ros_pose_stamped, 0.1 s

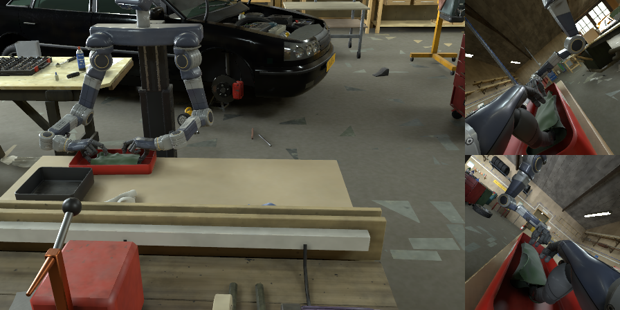R 392 -170 863, 1 64 -77, 0 77 64, 61, tips 16 9 124, 24 84 125, 6 84 125, -10 40 66, -21 39 59. L 363 -27 862, 0 -64 -77, 0 77 -64, 60, tips 16 -9 124, 24 -84 125, 7 -85 125, -10 -41 66, -21 -39 60. Base. Camera 2220 527 1744, -90 -5 -43, -5 100 -1
right_pose: {position: {x: 0.3915, y: -0.1701, z: 0.8625}, orientation: {x: 0.003, y: 0.941, z: 0.340, w: 0.002}}
right_gripper: {position: 0.0605}
right_thumb: {thumb_x: 0.0155, thumb_y: 0.0087, thumb_z: 0.1239}
right_index: {index_x: 0.0235, index_y: 0.0842, index_z: 0.1253}
right_middle: {middle_x: 0.0062, middle_y: 0.0843, middle_z: 0.1252}
right_ring: {ring_x: -0.0099, ring_y: 0.0398, ring_z: 0.0657}
right_little: {little_x: -0.0210, little_y: 0.0392, little_z: 0.0594}
left_pose: {position: {x: 0.3634, y: -0.0272, z: 0.8624}, orientation: {x: -0.002, y: -0.940, z: 0.340, w: 0.001}}
left_gripper: {position: 0.0604}
left_thumb: {thumb_x: 0.0155, thumb_y: -0.0091, thumb_z: 0.1244}
left_index: {index_x: 0.0239, index_y: -0.0844, index_z: 0.1251}
left_middle: {middle_x: 0.0067, middle_y: -0.0847, middle_z: 0.1249}
left_ring: {ring_x: -0.0097, ring_y: -0.0407, ring_z: 0.0660}
left_little: {little_x: -0.0213, little_y: -0.0391, little_z: 0.0597}
base: {forward: 0.0000, left: 0.0000, turn_left: 0.000}

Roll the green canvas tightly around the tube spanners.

right_pose: {position: {x: 0.3925, y: -0.1720, z: 0.8629}, orientation: {x: 0.004, y: 0.940, z: 0.340, w: 0.001}}
right_gripper: {position: 0.0651}
right_thumb: {thumb_x: 0.0166, thumb_y: 0.0046, thumb_z: 0.1239}
right_index: {index_x: 0.0235, index_y: 0.0843, index_z: 0.1252}
right_middle: {middle_x: 0.0060, middle_y: 0.0849, middle_z: 0.1247}
right_ring: {ring_x: -0.0099, ring_y: 0.0398, ring_z: 0.0656}
right_little: {little_x: -0.0216, little_y: 0.0392, little_z: 0.0591}
left_pose: {position: {x: 0.3637, y: -0.0241, z: 0.8630}, orientation: {x: -0.002, y: -0.940, z: 0.341, w: 0.001}}
left_gripper: {position: 0.0655}
left_thumb: {thumb_x: 0.0172, thumb_y: -0.0038, thumb_z: 0.1243}
left_middle: {middle_x: 0.0059, middle_y: -0.0852, middle_z: 0.1252}
left_ring: {ring_x: -0.0098, ring_y: -0.0409, ring_z: 0.0653}
left_little: {little_x: -0.0211, little_y: -0.0391, little_z: 0.0597}
base: {forward: -0.0001, left: 0.0000, turn_left: 0.000}
